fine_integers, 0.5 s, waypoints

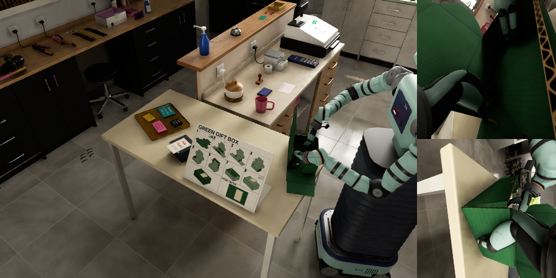R 448 -114 881, 53 -11 -84, 10 99 -7, 4, tips 13 29 103, 17 45 102, 4 46 102. L 503 49 877, 26 -7 -96, -63 74 -23, 0, tips 11 -34 102, 18 -44 105, 4 -43 104. Base. Camera 728 1325 2113, 14 -74 -65, -99 -16 -2
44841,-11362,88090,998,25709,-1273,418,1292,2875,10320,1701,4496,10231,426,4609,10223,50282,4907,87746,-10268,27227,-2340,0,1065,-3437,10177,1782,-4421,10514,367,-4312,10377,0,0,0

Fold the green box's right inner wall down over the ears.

44988,-11076,86528,855,25285,-1275,0,1571,5183,9298,1680,3722,9896,375,4463,10146,50481,4763,86407,-10332,27414,-2188,0,1608,-5386,9313,1659,-2764,9651,388,-3756,10094,8,4,-1
